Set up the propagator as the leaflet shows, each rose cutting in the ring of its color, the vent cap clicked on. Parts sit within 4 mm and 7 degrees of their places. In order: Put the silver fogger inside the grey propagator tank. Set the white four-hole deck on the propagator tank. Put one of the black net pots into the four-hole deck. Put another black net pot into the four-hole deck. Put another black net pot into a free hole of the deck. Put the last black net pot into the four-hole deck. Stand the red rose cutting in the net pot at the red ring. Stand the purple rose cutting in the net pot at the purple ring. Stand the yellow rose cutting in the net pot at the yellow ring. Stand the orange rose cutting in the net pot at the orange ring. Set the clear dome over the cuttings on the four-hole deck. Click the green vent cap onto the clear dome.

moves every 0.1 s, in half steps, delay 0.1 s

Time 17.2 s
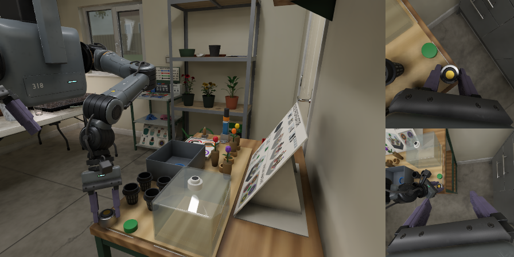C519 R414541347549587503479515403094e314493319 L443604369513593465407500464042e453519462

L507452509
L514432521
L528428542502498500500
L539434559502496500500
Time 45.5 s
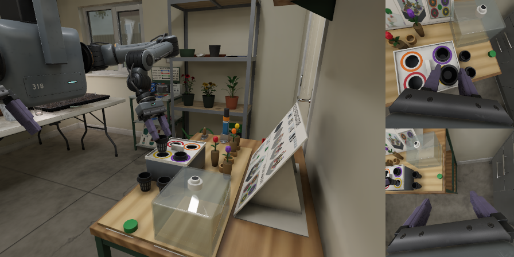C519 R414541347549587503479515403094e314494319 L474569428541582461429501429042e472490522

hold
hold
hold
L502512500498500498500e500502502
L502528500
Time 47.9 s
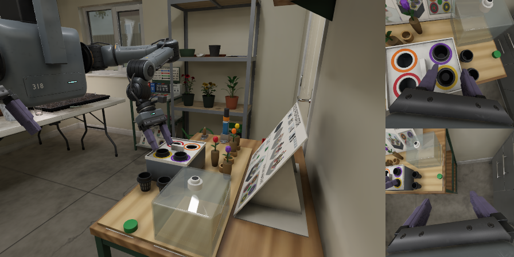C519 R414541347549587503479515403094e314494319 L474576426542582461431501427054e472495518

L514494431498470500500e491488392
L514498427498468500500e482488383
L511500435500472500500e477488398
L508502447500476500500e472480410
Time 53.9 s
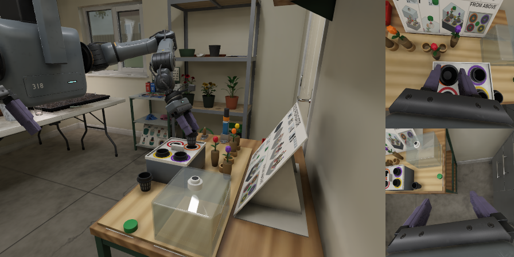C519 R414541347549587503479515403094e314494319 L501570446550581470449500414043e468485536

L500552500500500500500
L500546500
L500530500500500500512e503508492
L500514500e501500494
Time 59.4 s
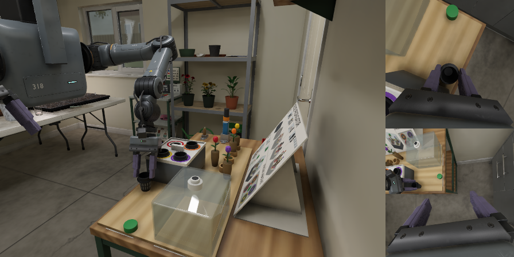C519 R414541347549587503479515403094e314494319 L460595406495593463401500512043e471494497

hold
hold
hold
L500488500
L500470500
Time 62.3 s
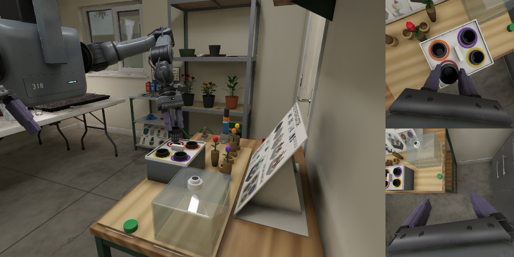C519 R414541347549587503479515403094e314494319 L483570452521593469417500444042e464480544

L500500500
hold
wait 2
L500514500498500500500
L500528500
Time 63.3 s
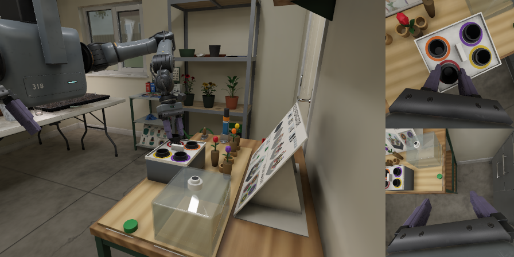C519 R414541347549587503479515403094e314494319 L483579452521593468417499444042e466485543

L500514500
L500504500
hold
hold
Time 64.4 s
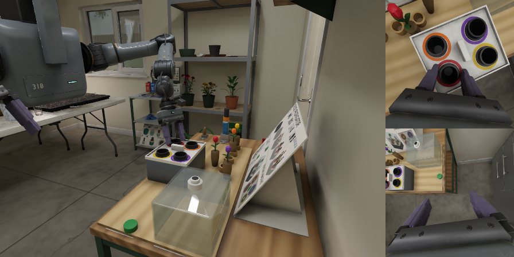C519 R414541347549587503479515403094e314494319 L483583452521592468417500444054e467488542

L512470499498496500500e494480504
L524466496496490498500
L546462494496482494500
L566460492493476493500
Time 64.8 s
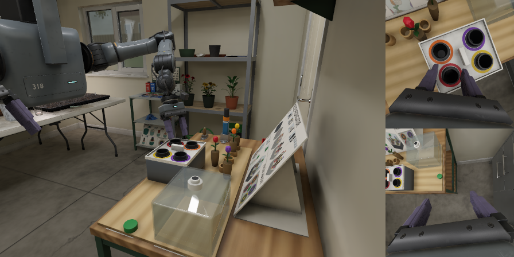C519 R414541347549587503479515403094e314494319 L486577452523592468419500441054e466484543

L576462492491474493500
L576468492491474493500
L568478492493476493500
L560488493495476492500e506494479
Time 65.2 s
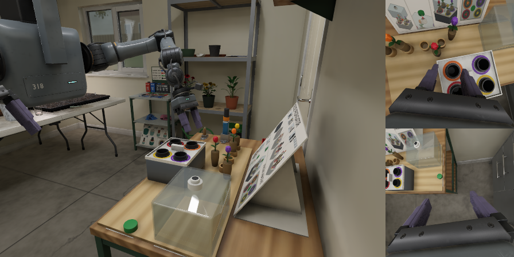C519 R414541347549587503479515403094e314494319 L504568450535588468434500425054e466483541

L566496494493474491500e508498475
L574500494493472491500
L566502494495474492500
L554502493495480492500
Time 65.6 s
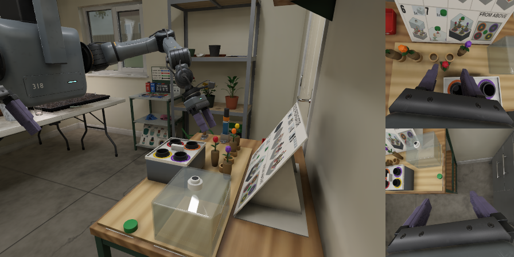C519 R414541347549587503479515403094e314494319 L519568449546584473450500414054e468483536

L532508497497488494500
L512514501
L504510502500498498500
hold
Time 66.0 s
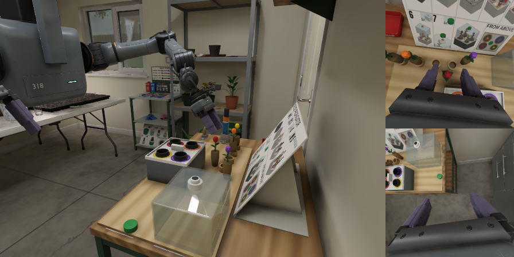C519 R414541347549587503479515403094e314494319 L524569448551582475456500410054e469485532

hold
hold
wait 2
L500512500
L500528498
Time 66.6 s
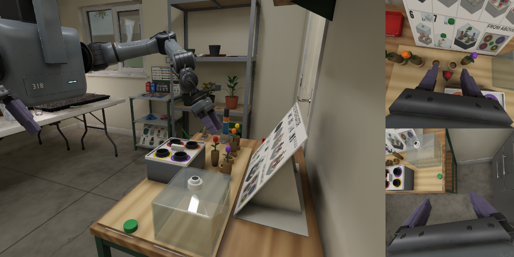C519 R414541347549587503479515403094e314494319 L525570448552582475457500410054e469485532

L500548498
L500564498
L498574500e507534487
L500570500e505530488
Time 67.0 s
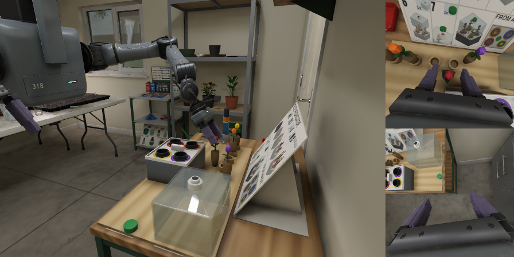C519 R414541347549587503479515403094e314494319 L525582448551582475457500410054e470491530

L500552500
L500534500
L500516500
hold
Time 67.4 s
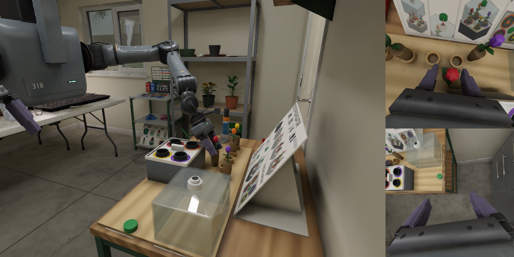C519 R414541347549587503479515403094e314494319 L525592448551582475457500410054e471496528

L500500500500500502500
L500500500500500502467
hold
L500500500
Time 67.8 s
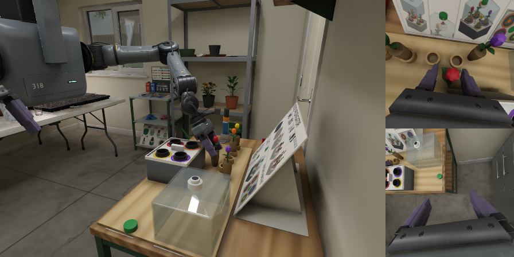C519 R414541347549587503479515403094e314494319 L525592448551583475457500410054e472497528

hold
hold
hold
hold
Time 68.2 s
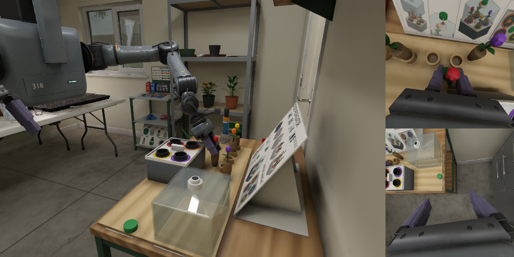C519 R414541347549587503479515403094e314494319 L525592448551583475457500410032e472497528

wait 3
L500488500
L500470500
L500442500
L496420500
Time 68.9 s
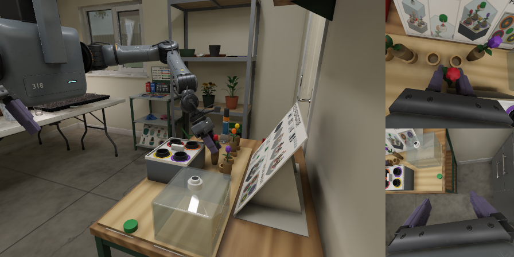C519 R414541347549587503479515403094e314494319 L525590448551583475457500410031e471495529

L492404503e489446515
L482400504e485442517
L466412503500502500500
L448434506500504500500
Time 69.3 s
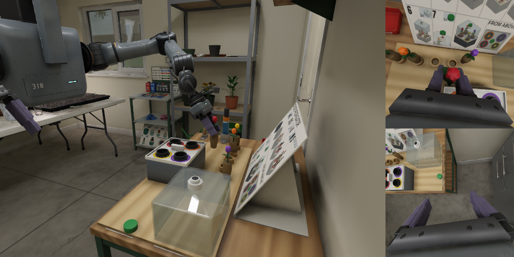C519 R414541347549587503479515403094e314494319 L522569448551582475457499410031e469484533

L426464508500508500500
L410490510502508502500
L401504512502508502500e490488521
L397506513500510500500e490490519
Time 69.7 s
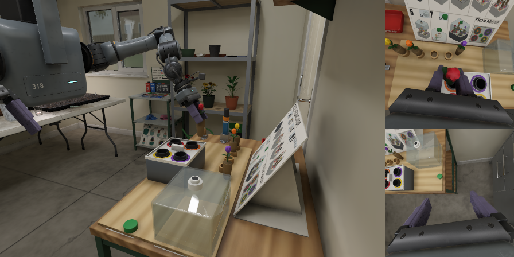C519 R414541347549587503479515403094e314494319 L507560450550582473452500412031e466479539

L405508510500508500500e495496514
L422508509500506502500e498496504
L454512504500504502500
L480516502
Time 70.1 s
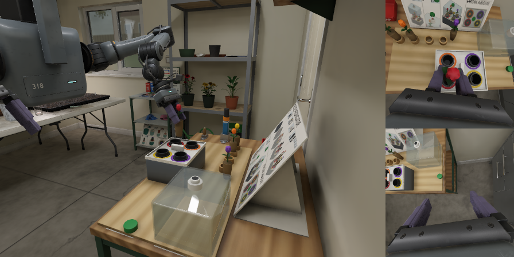C519 R414541347549587503479515403094e314494319 L488561452548582470448500415031e464478542

L492512501
hold
hold
hold
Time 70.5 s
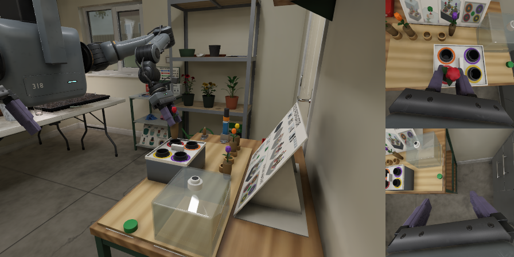C519 R414541347549587503479515403094e314494319 L484564453547583470447500415031e465479541

hold
L502510500
L502522500
L500536500
L500548500
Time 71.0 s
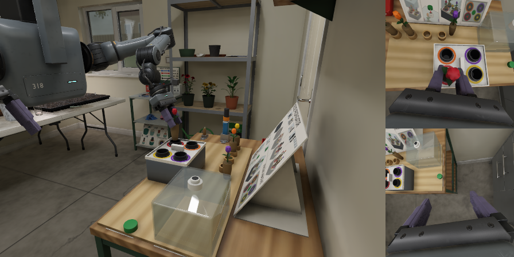C519 R414541347549587503479515403094e314494319 L484566453547583470447500415031e465480541

L500550500
L500544500e506520496
L500532500
L500522500500500500520
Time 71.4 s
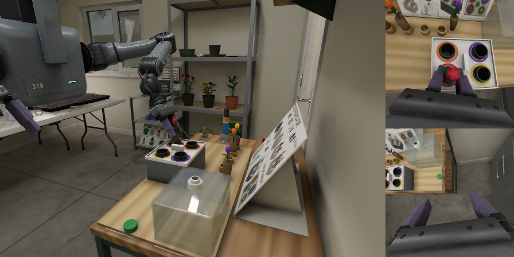C519 R414541347549587503479515403094e314494319 L484576453547583470447499415031e467486539

L498512500
L498504500
hold
hold
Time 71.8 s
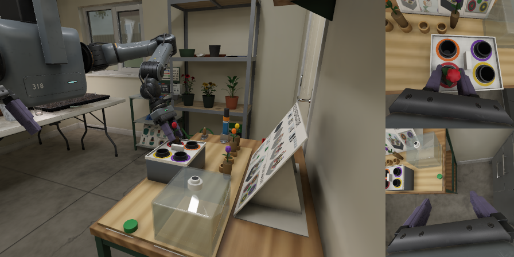C519 R414541347549587503479515403094e314494319 L484579453548583470447500415038e468488539

hold
hold
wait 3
L500488500
L502474500
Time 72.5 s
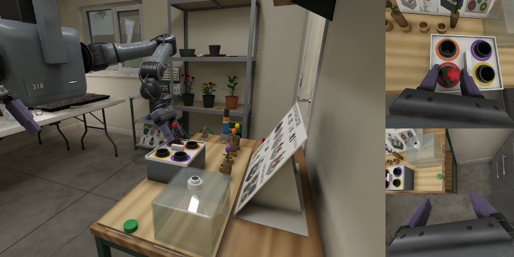C519 R414541347549587503479515403094e314494319 L484579453547583470447499415051e468488539

L506452497
L509438493
L519444490500496498500
L531458483500492498500
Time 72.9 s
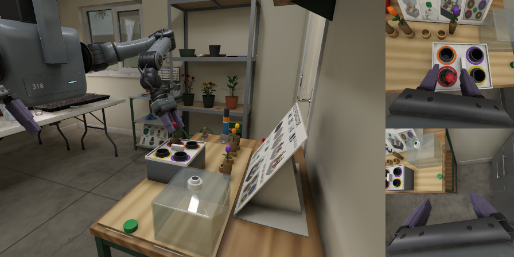C519 R414541347549587503479515403094e314494319 L486568452548582470447499415051e466483540

L550472470498484496500e506478455
L571484458497476492500e514486433
L584494453497472492500e515496422
L588500448495472492504e513502417
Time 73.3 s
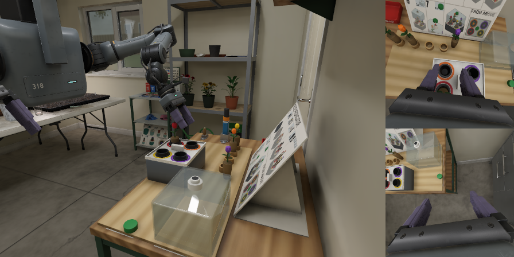C519 R414541347549587503479515403094e314494319 L498563445555580476460500409051e468478531

L588506448497472492500
L588508448497472492500
L588514450499472490500
L584516453499474490500
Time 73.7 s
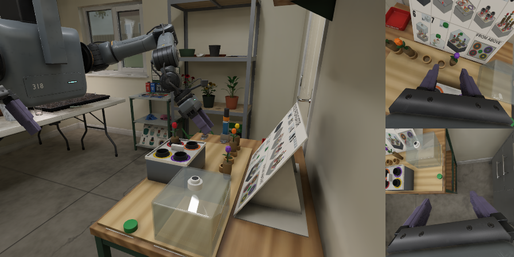C519 R414541347549587503479515403094e314494319 L518564433563577487480500402051e470480512

L571514458499478492500
L556512469499482494500
L533516481500490496500
L513520493500496498500
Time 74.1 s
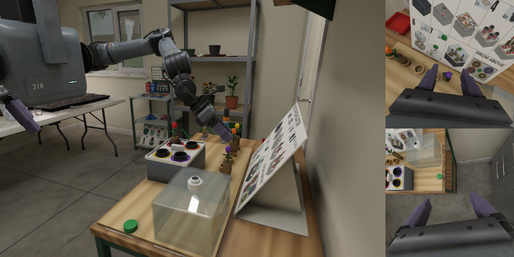C519 R414541347549587503479515403094e314494319 L532567425568574497496500400055e469487494

L504514500
hold
hold
L500500500
hold
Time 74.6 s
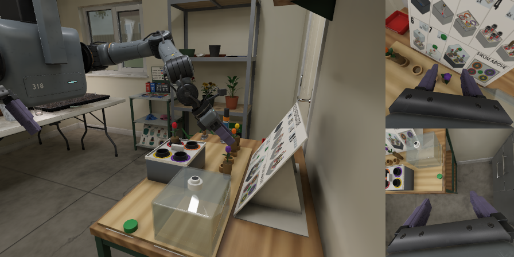C519 R414541347549587503479515403094e314494319 L533570425568573498497500400055e469489492

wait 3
L500512500
L500528500
L500548502
L500564502e501530486
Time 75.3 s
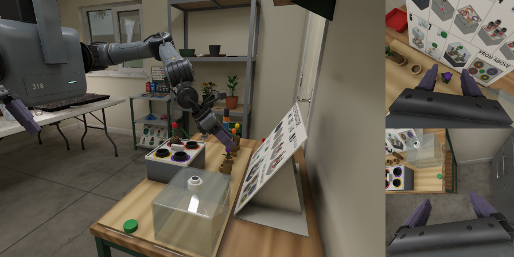C519 R414541347549587503479515403094e314494319 L533574425568573498497500400055e469491491

L498572500
L498568498498500500500
L500554502
L500534502
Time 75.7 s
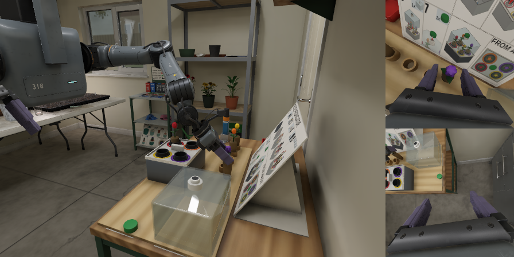C519 R414541347549587503479515403094e314494319 L533589425568573498497500400055e469499489

L500516500
hold
hold
L500500500500500500466
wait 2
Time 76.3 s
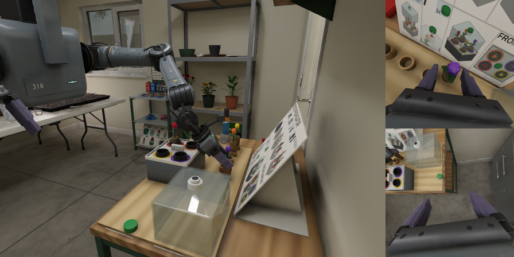C519 R414541347549587503479515403094e314494319 L533592425568573497497500400055e469502488

hold
hold
hold
hold
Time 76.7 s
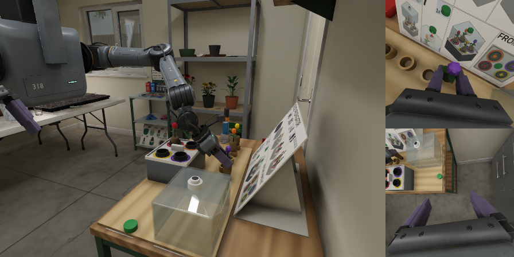C519 R414541347549587503479515403094e314494319 L533592425568573497497499400032e469502488

hold
L500488500
L498470500
L492448499500502500500
L482430500500506500500
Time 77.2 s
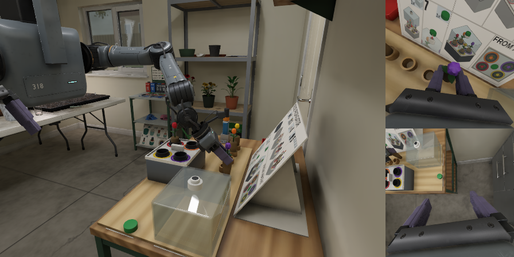C519 R414541347549587503479515403094e314494319 L533587425568573497496499400032e469500489

L460422497500516500500
L440422497500526500500e504434548
L427428496500528500500
L425436494500526502500
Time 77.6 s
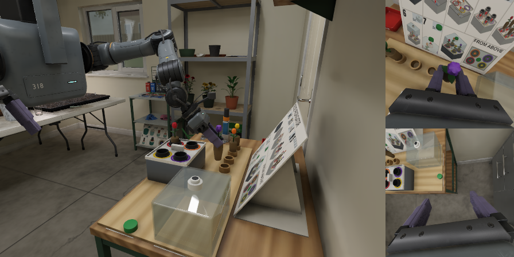C519 R414541347549587503479515403094e314494319 L524573424568573489485499401032e470488498

L437454495502522502500
L448472496502520500500
L451484496500520500500
L451490496498522500500
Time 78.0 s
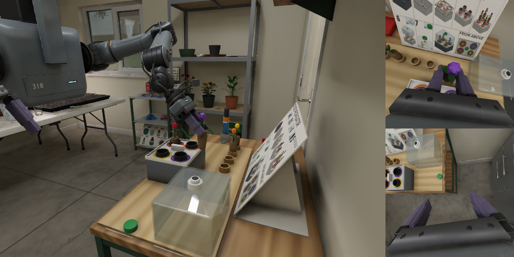C519 R414541347549587503479515403094e314494319 L509561423564573476466500406032e469479506

L451496496500524500500
L450500496500524500500e498492524
L445504495500522502500e498492522
L446506497500522502500e500500522
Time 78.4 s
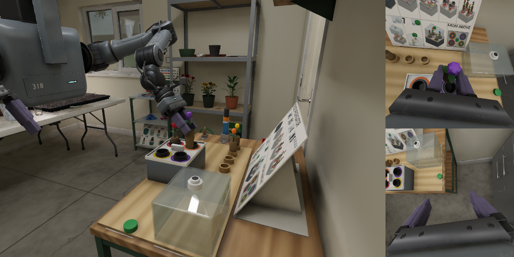C519 R414541347549587503479515403094e314494319 L499560422560573466451500413032e469477512

L464510497500516500500e501504514
L484516499
hold
hold
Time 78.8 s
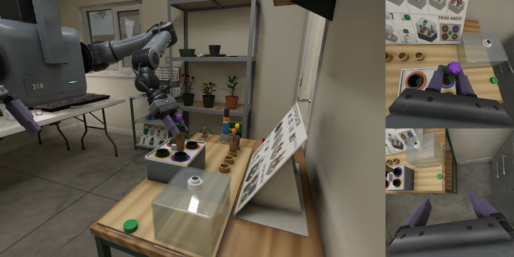C519 R414541347549587503479515403094e314494319 L491563422556573460442500419032e469478515

L500500500
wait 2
L500510498
L502522498
L500536500
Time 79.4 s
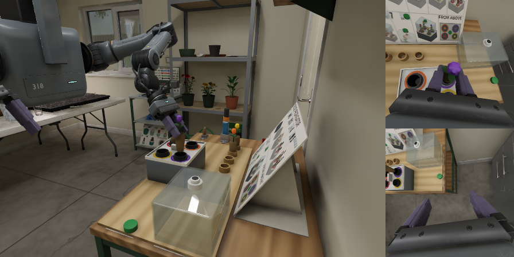C519 R414541347549587503479515403094e314494319 L491563422556573460442500418032e470479514

L500546500498502500500
L500550500
L500544500500500500500
L500534500
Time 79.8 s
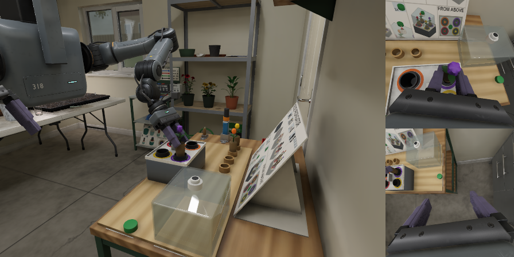C519 R414541347549587503479515403094e314494319 L491574422555573459442499419032e471485514

L500524500500500500519
hold
L500502500
hold
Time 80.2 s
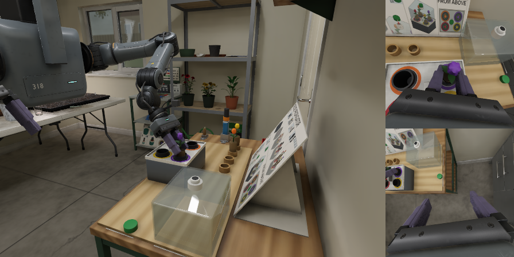C519 R414541347549587503479515403094e314494319 L491579422555573460442499419037e472489513

hold
hold
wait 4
L500488500e498486498
L500470500
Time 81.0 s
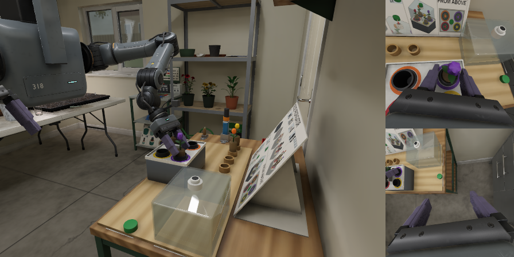C519 R414541347549587503479515403094e314494319 L491579422555573460442499419051e472489513

L500444500
L502422502
L507406507
L513400515e481440534
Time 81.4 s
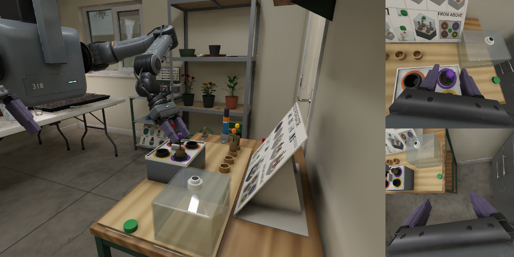C519 R414541347549587503479515403094e314494319 L491567422555573459442499419051e470481515

L524404528e478446548
L538412541e479464564
L553432556500500498500e481484580
L564454567498502498500e481504586
